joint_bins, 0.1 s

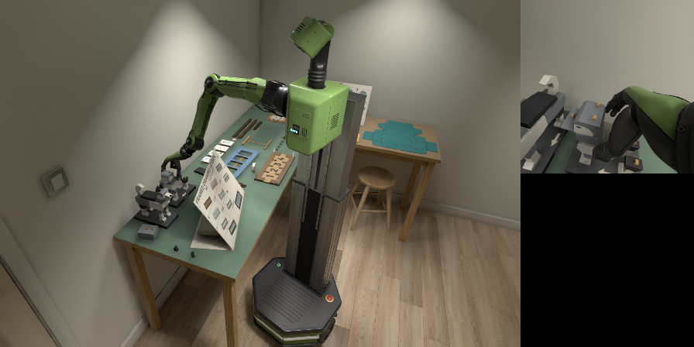R joints -59 86 93 -36 161, 316 -611 155, 34 6 -94, 22 -98 2, 68, tips 15 5 125, 24 88 126, 7 88 126, -10 40 66. Torso joints 869. Base. Camera 1035 558 1072, -64 -52 -57, -64 76 2

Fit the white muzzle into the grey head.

127 129 128 128 129 180 128 128 128 128 128 128 128 128 128 128 128 128 129 128 128 128
